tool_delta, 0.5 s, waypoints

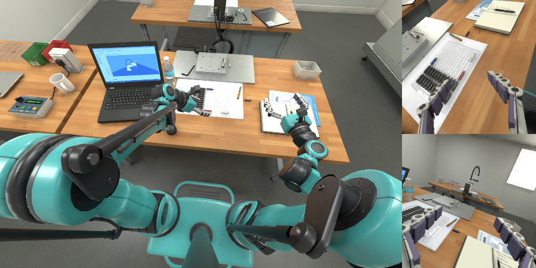R 330 492 437, -13 7 99, 99 -6 13, 116. L 8 604 473, 55 75 37, 55 1 -84, 88. Camera 1499, 0 88 47, 100 0 0

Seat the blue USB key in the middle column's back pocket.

R500500501500500500500 L496507497500501499503
